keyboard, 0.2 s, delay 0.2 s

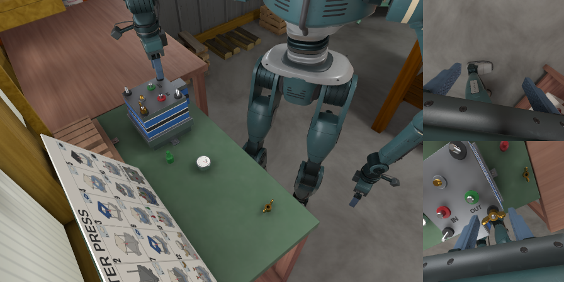R -202 495 731, -1 100 1, -37 -1 93, 52. L 521 1037 582, 0 100 1, -61 1 -80, 110. Camera 1533, -5 75 65, 100 7 0

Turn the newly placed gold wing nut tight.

R> a1 w9 x1
